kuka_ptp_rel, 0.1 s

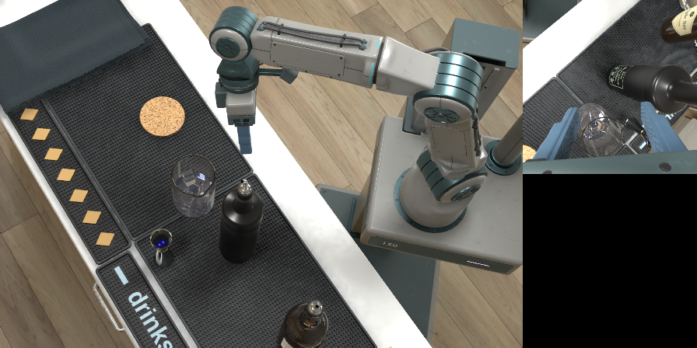R joints 55 13 -39 87 25 96 -15, 153 -415 296, 30 20 -93, 93 15 34, 64. Torso joints 580. Camera 793 -346 1571, -41 -2 -91, -20 98 7

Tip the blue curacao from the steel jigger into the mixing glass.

PTP_REL {A1 1.59, A2 3.77, A3 0.10, A4 -3.67, A5 3.10, A6 2.53, A7 2.99}
